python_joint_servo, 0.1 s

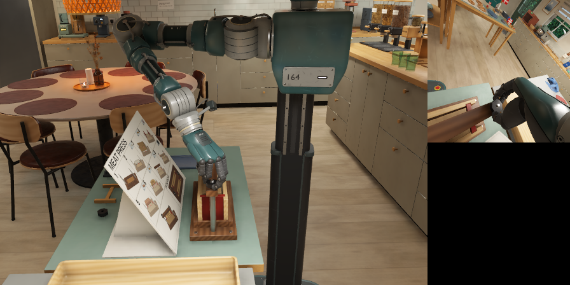R joints 73 100 -110 140 71 -28 -14, 285 -222 164, 0 0 -100, 60 80 0, 21, tips 11 28 124, 25 64 126, 6 65 125, -10 43 56, -22 41 51. Torso joints 808. Base. Camera 1105 -66 622, -91 -16 -38, -17 99 -2
arm.servo_j([1.271, 1.738, -1.919, 2.435, 1.247, -0.493, -0.252])
arm.gripper.move(0.021)
arm.move_thumb(0.011, 0.028, 0.124)
arm.move_index(0.025, 0.064, 0.126)
arm.move_middle(0.006, 0.065, 0.125)
arm.move_ring(-0.010, 0.043, 0.056)
arm.move_little(-0.022, 0.041, 0.051)
torso.move(0.808)
base.move(0.000, 0.000, 0.000)

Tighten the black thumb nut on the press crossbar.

arm.servo_j([1.272, 1.741, -1.923, 2.439, 1.230, -0.491, -0.232])
arm.gripper.move(0.007)
arm.move_thumb(0.015, 0.035, 0.122)
arm.move_index(0.024, 0.059, 0.125)
arm.move_middle(0.006, 0.061, 0.124)
arm.move_little(-0.021, 0.041, 0.052)
